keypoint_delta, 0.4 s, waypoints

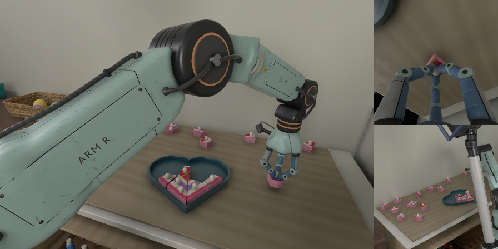R 279 388 526, 0 100 1, 100 0 4, 8, tips 0 -12 143, 11 6 143, -11 5 143. Base. Camera 452, 1 40 92, 100 -2 0

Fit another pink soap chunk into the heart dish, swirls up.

R415477507511499490487499511t500515491i478488484m521489485 B500500500
